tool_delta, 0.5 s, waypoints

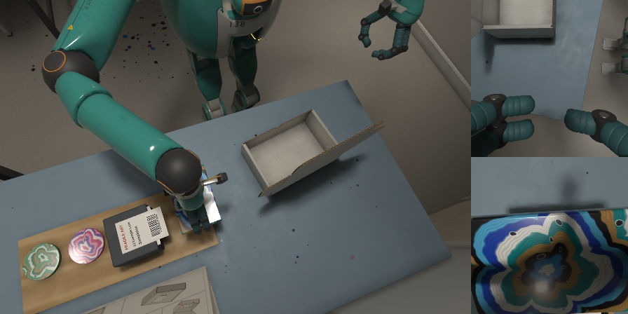R -78 628 120, -2 100 1, 34 1 -94, 126, tips 0 -83 141, 12 81 142, -12 81 142. L 373 508 483, -15 96 -23, -46 14 88, 24, tips 0 21 130, 12 -20 131, -12 -20 130. Base. Camera 742, 4 94 34, 100 -4 0

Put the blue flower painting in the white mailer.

R574449493500500460500t500513505i500491504m500491504 L500500500t500500500i500500500m500500501
